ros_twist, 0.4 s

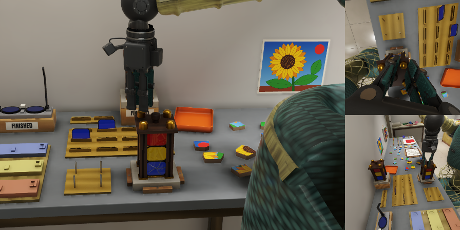R 584 261 997, 0 0 -100, 90 -43 0, 25. Base. Camera -481 383 1426, 90 -17 -40, -17 -98 3

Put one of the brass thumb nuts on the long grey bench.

twist: {linear: {x: 0.001, y: -0.001, z: 0.002}, angular: {x: 0.00, y: 0.01, z: -2.03}}
gripper: {position: 0.025}
cmd_vel: {linear: {x: 0.000, y: 0.000}, angular: {z: 0.000}}
